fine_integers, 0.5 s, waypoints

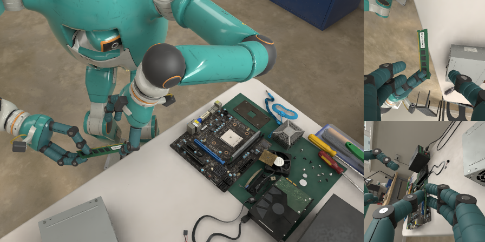R 541 75 178, 23 94 -27, 43 -35 -83, 0, tips 0 -7 145, 12 9 146, -12 8 147. L 521 161 246, -3 -46 -88, 88 41 -24, 65, tips 0 46 146, 12 -36 147, -12 -35 147. Camera 930 337 835, -61 -5 -79, -9 100 0
54092,7487,17806,-18579,-2677,-5307,0,0,-701,14515,1152,876,14627,-1151,832,14670,52089,16142,24593,14658,24458,-6246,6515,0,4645,14589,1151,-3618,14697,-1151,-3544,14687

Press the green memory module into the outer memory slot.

54077,7506,17780,-17942,-4783,-7248,7,0,499,14015,1152,-3,14268,-1152,-468,14070,53024,17779,23856,16067,21845,-7655,3184,0,2626,14592,1152,-2133,14703,-1151,-2068,14692
